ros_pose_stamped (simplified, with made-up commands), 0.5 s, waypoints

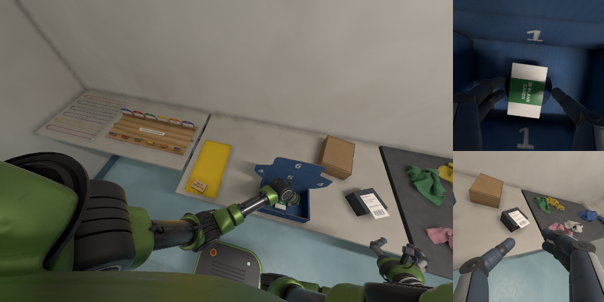R 294 -506 1081, 72 -50 -47, -27 -84 47, 42, tips 0 -30 146, 12 29 147, -12 29 147. L 449 -194 839, 19 3 -98, 0 -100 -3, 75, tips 0 46 145, 12 -46 147, -12 -45 146. Base. Head 15 55. Camera 102 17 1698, 55 15 -82, 26 -97 0
right_pose: {position: {x: 0.2942, y: -0.5064, z: 1.0811}, orientation: {x: 0.858, y: -0.016, z: 0.427, w: 0.284}}
right_gripper: {position: 0.0424}
right_thumb: {thumb_x: 0.0000, thumb_y: -0.0305, thumb_z: 0.1457}
right_index: {index_x: 0.0115, index_y: 0.0290, index_z: 0.1470}
right_middle: {middle_x: -0.0115, middle_y: 0.0291, middle_z: 0.1465}
left_pose: {position: {x: 0.4487, y: -0.1939, z: 0.8388}, orientation: {x: -0.995, y: -0.001, z: -0.096, w: 0.013}}
left_gripper: {position: 0.0748}
left_thumb: {thumb_x: 0.0000, thumb_y: 0.0461, thumb_z: 0.1452}
left_index: {index_x: 0.0115, index_y: -0.0461, index_z: 0.1466}
left_middle: {middle_x: -0.0115, middle_y: -0.0455, middle_z: 0.1462}
base: {forward: 0.0000, left: 0.0000, turn_left: 0.000}
head: {pan: 0.261, tilt: 0.959}

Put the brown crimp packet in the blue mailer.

right_pose: {position: {x: 0.2945, y: -0.5061, z: 1.0808}, orientation: {x: 0.858, y: -0.015, z: 0.427, w: 0.285}}
right_gripper: {position: 0.0428}
right_thumb: {thumb_x: 0.0000, thumb_y: -0.0305, thumb_z: 0.1456}
right_index: {index_x: 0.0115, index_y: 0.0296, index_z: 0.1470}
right_middle: {middle_x: -0.0115, middle_y: 0.0285, middle_z: 0.1464}
left_pose: {position: {x: 0.4454, y: -0.1838, z: 0.9016}, orientation: {x: -0.995, y: -0.001, z: -0.096, w: 0.013}}
left_gripper: {position: 0.0750}
left_thumb: {thumb_x: 0.0000, thumb_y: 0.0463, thumb_z: 0.1452}
left_index: {index_x: 0.0115, index_y: -0.0457, index_z: 0.1467}
left_middle: {middle_x: -0.0115, middle_y: -0.0454, middle_z: 0.1461}
base: {forward: 0.0001, left: 0.0001, turn_left: 0.000}
head: {pan: 0.264, tilt: 0.960}
